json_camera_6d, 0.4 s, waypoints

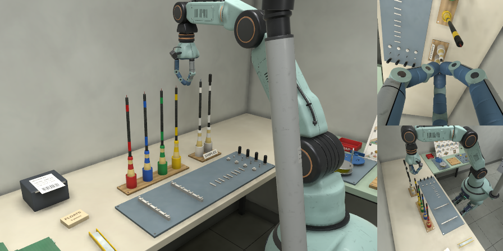R -7 -170 1222, 1 93 37, -49 -32 81, 1, tips 0 -9 146, 7 3 147, -8 4 147. Base. Camera 603, 1 -94 -33
{"arm": {"position": [-0.007, -0.170, 1.222], "rotation": [-0.873, 0.184, -0.451, -0.487, -0.316, 0.814], "gripper": 0.001, "thumb": [0.000, -0.009, 0.146], "index": [0.007, 0.003, 0.147], "middle": [-0.008, 0.004, 0.147]}, "base": [0.000, 0.000, 0.000]}

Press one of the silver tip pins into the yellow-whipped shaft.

{"arm": {"position": [-0.048, -0.181, 1.203], "rotation": [-0.772, 0.216, -0.597, -0.635, -0.277, 0.721], "gripper": 0.000, "thumb": [0.000, -0.005, 0.144], "index": [0.001, 0.001, 0.144], "middle": [-0.002, 0.000, 0.144]}, "base": [0.000, 0.000, 0.000]}
